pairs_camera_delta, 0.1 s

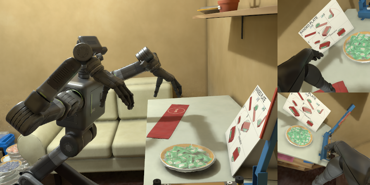R -84 45 1012, 7 97 25, 96 0 -28, 96, tips 15 -12 123, 21 106 124, 4 106 125, -13 107 122, -28 104 102. L 139 12 1326, 7 97 25, -96 0 28, 96, tips 15 12 123, 21 -106 124, 4 -106 125, -13 -107 122, -28 -104 102. Base. Camera 603, -7 -97 -25

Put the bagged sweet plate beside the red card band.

R: position x=+0 y=+0 z=+0 | L: position x=+0 y=+0 z=+0 grip=-13 index index_x=-4 index_y=+0 index_z=+0 middle middle_x=+1 middle_y=+51 middle_z=-20 ring ring_x=+0 ring_y=+44 ring_z=-7 little little_x=+2 little_y=+29 little_z=+7 | base forward=+0 left=+0 turn_left=+0.0
